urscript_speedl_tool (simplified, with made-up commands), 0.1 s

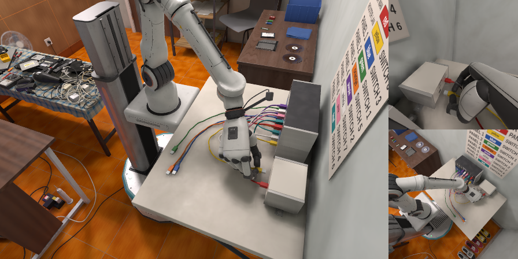R 175 664 424, 46 87 -19, -40 1 -92, 0, tips 24 52 154, 26 81 157, 9 64 89, -15 61 80, -31 60 73. Base. Camera 698, -4 73 68, 100 5 0

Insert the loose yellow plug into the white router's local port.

speedl(in_tool([0.001, -0.004, -0.002, 0.00, 0.00, 0.00]), a=5)
rq_move(255)
set_thumb([0.000, -0.020, 0.010])
set_index([0.000, 0.020, 0.010])
set_middle([0.000, 0.000, 0.000])
set_ring([0.000, 0.000, 0.000])
set_little([0.000, 0.000, 0.000])
set_base([0.000, 0.000, 0.00])
